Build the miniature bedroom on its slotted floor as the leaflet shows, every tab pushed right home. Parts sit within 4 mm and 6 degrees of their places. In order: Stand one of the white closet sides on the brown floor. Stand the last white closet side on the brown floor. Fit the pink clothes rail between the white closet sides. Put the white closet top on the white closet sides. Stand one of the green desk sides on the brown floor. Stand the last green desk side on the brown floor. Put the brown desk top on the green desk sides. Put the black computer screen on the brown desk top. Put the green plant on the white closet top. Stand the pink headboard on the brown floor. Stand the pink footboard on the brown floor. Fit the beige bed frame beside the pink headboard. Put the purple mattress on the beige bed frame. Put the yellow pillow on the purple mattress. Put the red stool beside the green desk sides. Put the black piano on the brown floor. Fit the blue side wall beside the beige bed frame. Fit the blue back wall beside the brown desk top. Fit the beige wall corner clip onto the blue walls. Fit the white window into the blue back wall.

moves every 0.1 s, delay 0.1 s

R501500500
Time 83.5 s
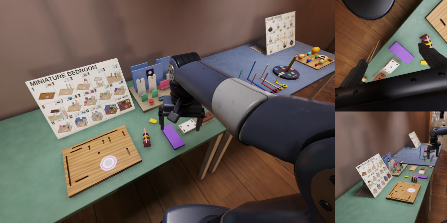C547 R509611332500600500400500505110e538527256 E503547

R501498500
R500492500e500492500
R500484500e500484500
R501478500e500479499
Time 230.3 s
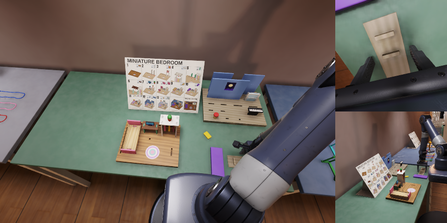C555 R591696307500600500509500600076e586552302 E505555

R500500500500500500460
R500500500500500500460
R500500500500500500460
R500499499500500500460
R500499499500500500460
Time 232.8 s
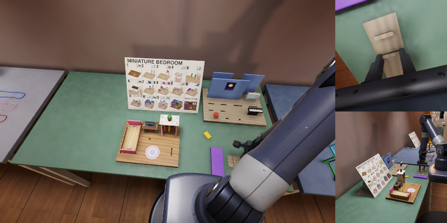C555 R591696308500600500509500600035e586552302 E505555

R499499499500500500540
hold
hold
R500500500
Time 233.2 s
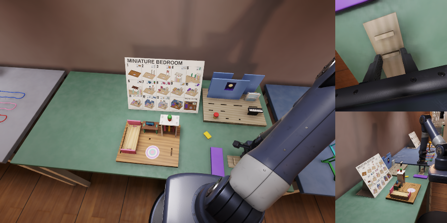C555 R591695307500600500509500600049e586552302 E505555

hold
hold
hold
hold
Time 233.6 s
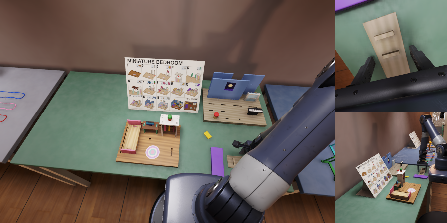C555 R591696308500600500509500600075e586552302 E505555

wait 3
R500498500
R500495500
R500488499
R500480499
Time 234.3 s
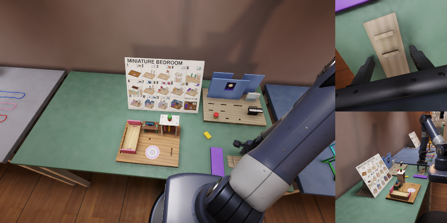C555 R591693307500600500509500600075e585550300 E505555

R500474499
R499473499
R499483499
hold
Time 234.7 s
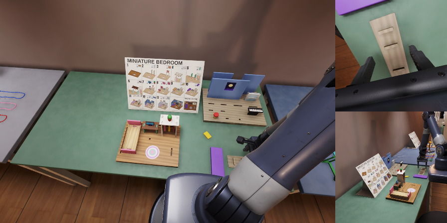C555 R591683307500600500509500600075e578542294 E505555

hold
B499499500
R500499500 B492495500
B479487499
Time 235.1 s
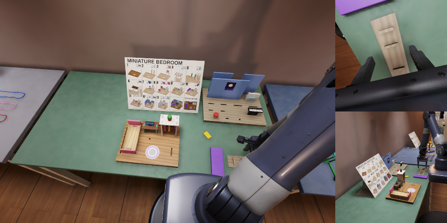C555 R591683307500600500509500600075e578541294 E505555

B469481499
B467479499
B474484500
B488492500
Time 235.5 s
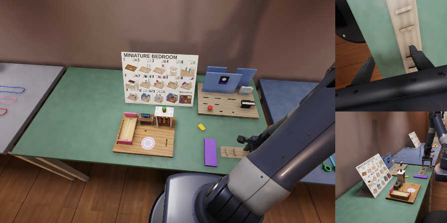C555 R591683308499600501509499600075e577542295 E505555

hold
hold
hold
R500500499
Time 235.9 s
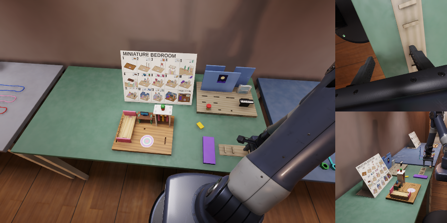C555 R591683307499600500509500600075e578541293 E505555

hold
hold
R496494499500497500500
R492489499500492500500
R485490500500484500500
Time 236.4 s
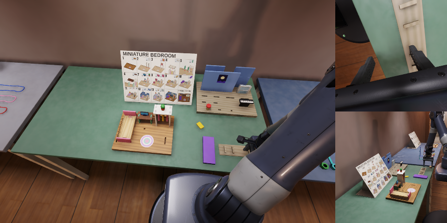C555 R590681307499600500506500600075e575540292 E505555

R479494502500477500500
R474498506500472500500
R472500509500468500500
R471502510500466500500
